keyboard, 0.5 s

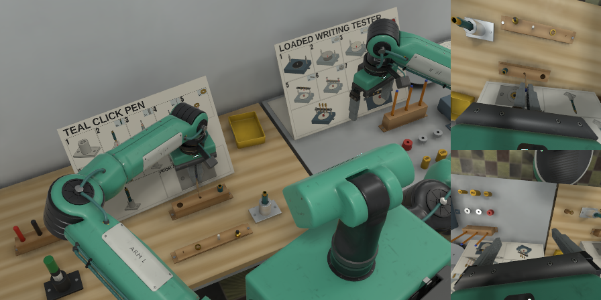R 323 965 1011, 0 100 0, -79 0 -61, 110. L -135 1088 892, -1 100 0, -92 -1 -40, 5. Camera 2035, -4 74 67, 100 5 0

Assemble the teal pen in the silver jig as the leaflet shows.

L> d89 r55 s14
